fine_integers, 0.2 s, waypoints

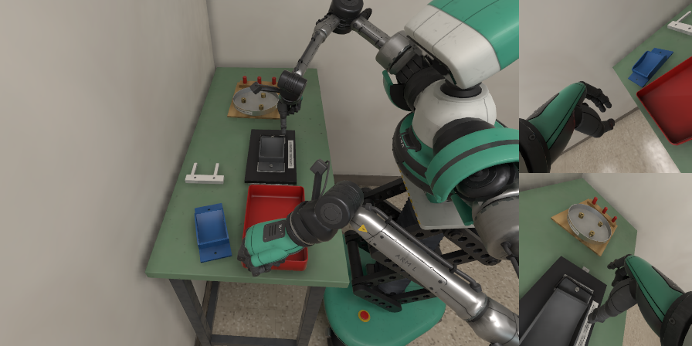R 435 -229 94, 0 1 -100, 1 -100 -1, 71, tips 15 -12 123, 16 105 124, 6 44 75, -10 41 66, -22 39 60. L 464 332 169, 0 1 -100, -100 1 0, 21, tips 15 -29 124, 24 -65 125, 6 -64 125, -10 -40 66, -22 -39 60. Base. Camera 448 622 695, 6 -70 -71, -100 -7 -2
43479,-22936,9369,-31335,-89,-54,7102,1542,-1153,12300,1562,10544,12383,631,4355,7519,-996,4065,6551,-2161,3907,5964,46407,33200,16858,-22104,22285,74,2094,1512,-2862,12431,2382,-6461,12519,583,-6450,12542,-965,-3972,6595,-2170,-3870,5993,0,0,0

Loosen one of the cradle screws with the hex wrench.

44704,-22879,8687,-31335,321,-53,6231,1493,-251,12453,1513,9742,12534,640,4338,7477,-1001,4071,6536,-2106,3929,5890,46404,33197,16857,-22104,22286,75,2078,1526,-2873,12432,2380,-6385,12521,585,-6473,12545,-970,-3977,6580,-2157,-3869,5985,9,2,1
